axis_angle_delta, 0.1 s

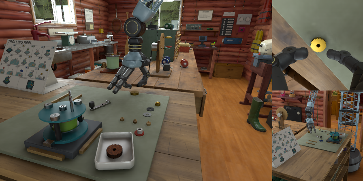R 732 -371 951, 0 -1 -100, 68 74 -1, 39, tips 0 -32 158, 30 124 157, 0 30 160, -30 122 159. Camera 551 377 1223, 21 -91 -35, -97 -23 1

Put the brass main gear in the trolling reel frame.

position: 0.2 0.3 -1.7; gripper: 3.8; thumb: 0.0 0.0 0.0; index: 0.0 0.0 0.0; middle: 0.0 0.0 0.0; ring: 0.0 0.3 -0.3
